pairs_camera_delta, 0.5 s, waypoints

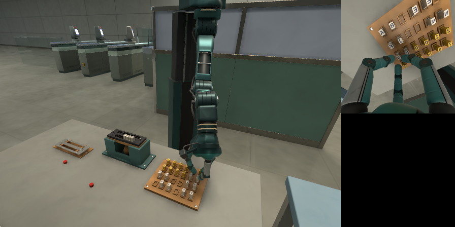R 100 201 574, -8 88 46, -9 -47 88, 18, tips 0 -17 152, 15 9 153, -15 9 153. Base. Camera 486, 2 -90 -43

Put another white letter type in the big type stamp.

position x=+0 y=+16 z=+7 rotation rx=-0.1 ry=+0.0 rz=+0.0 grip=-1 thumb thumb_x=+0 thumb_y=+0 thumb_z=+0 index index_x=+0 index_y=+0 index_z=+0 middle middle_x=+1 middle_y=-1 middle_z=+0 | base forward=+0 left=+0 turn_left=+0.0
